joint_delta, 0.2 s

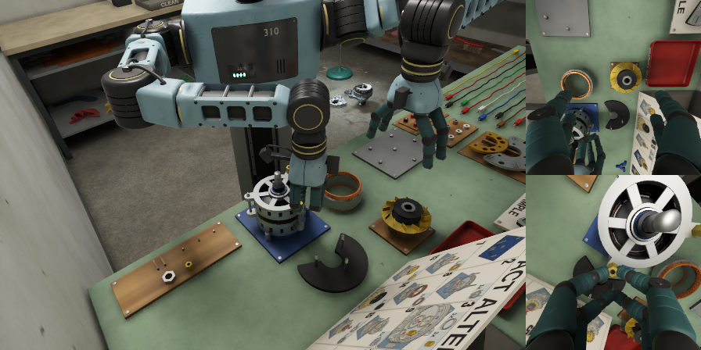R joints 92 6 -92 82 -88 88 100, 451 53 121, 0 0 -100, -91 41 0, 6, tips 18 -12 129, 19 10 130, -19 5 128, -19 -4 128. L joints 127 59 -113 114 -70 91 80, 423 241 221, 0 0 -100, 87 49 0, 110, tips 19 63 131, 19 -63 131, -19 -63 131, -19 63 132. Torso joints 700. Base. Camera 917 -51 611, -76 3 -65, 11 99 -9

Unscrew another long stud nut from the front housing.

R499503504524497505152494t500534476i500454454m500460461r500540458 L499499500499500499500499t500501500i500499500m500499500r500501500 B500500500
